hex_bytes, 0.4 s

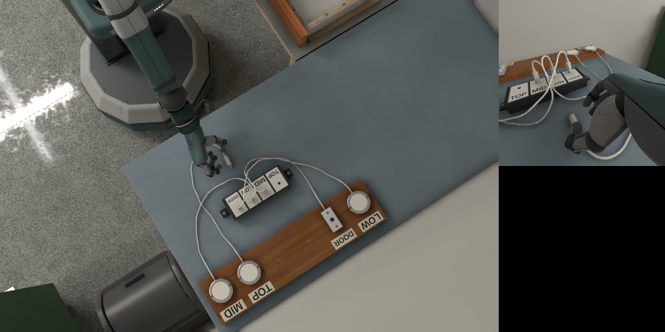R -68 1369 242, 69 71 -14, -22 3 -98, 20, tips 17 22 107, 17 72 108, 7 44 74. Camera 1394, 0 99 16, 100 0 0

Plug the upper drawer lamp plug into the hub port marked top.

7B57FC92A82A7FE7D6C99800800800800800800800800800
